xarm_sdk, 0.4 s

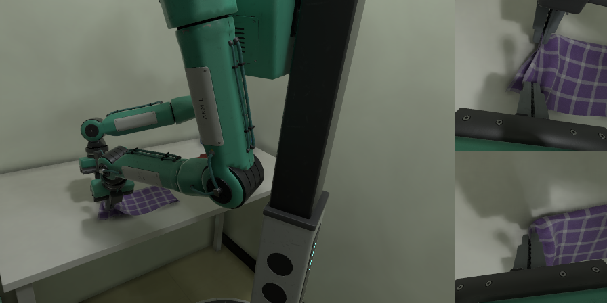R 498 52 41, -20 12 -97, -49 -87 -1, 2. L 419 98 41, 40 -22 -89, -49 -87 0, 2. Base. Camera -238 712 603, 38 -84 -38, -89 -44 9
right.set_servo_cartesian([498.5, 51.6, 40.6, -179.7, 13.2, -29.2])
right.set_gripper_position(18)
left.set_servo_cartesian([419.3, 98.4, 41.4, -179.8, -26.9, -29.2])
left.set_gripper_position(12)
base.move(0.0, 0.0, 0.0)

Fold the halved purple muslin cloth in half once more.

right.set_servo_cartesian([499.4, 53.2, 37.6, -179.8, 14.2, -29.2])
right.set_gripper_position(0)
left.set_servo_cartesian([419.2, 99.3, 37.7, -179.4, -26.4, -29.4])
left.set_gripper_position(0)
